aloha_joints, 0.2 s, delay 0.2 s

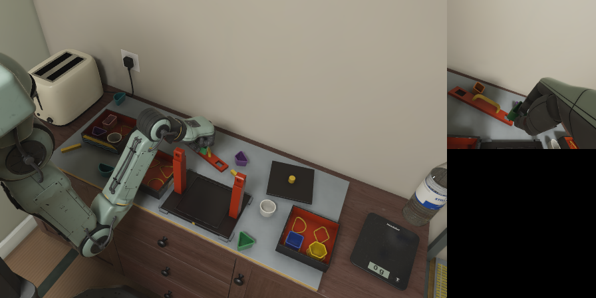R joints 17 4 136 -7 -92 7, 543 -144 961, 19 -8 -98, 88 -43 21, 0, tips 19 47 149, 22 63 150, 8 54 76, -13 51 68. Torso joints 611. Base. Camera -177 -501 1798, 64 25 -72, 42 -90 7
[0.288, 0.075, 2.375, -0.117, -1.602, 0.116, 0.00, 0.019, 0.047, 0.149, 0.022, 0.063, 0.150, 0.008, 0.054, 0.076, -0.013, 0.051, 0.068, 0.611, 0.000, 0.000, 0.000]

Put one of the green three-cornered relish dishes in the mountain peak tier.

[-0.032, -0.025, 2.420, -0.473, -1.640, 0.448, 0.00, 0.021, 0.058, 0.145, 0.024, 0.051, 0.145, 0.008, 0.054, 0.076, -0.013, 0.050, 0.068, 0.611, 0.000, 0.000, 0.000]
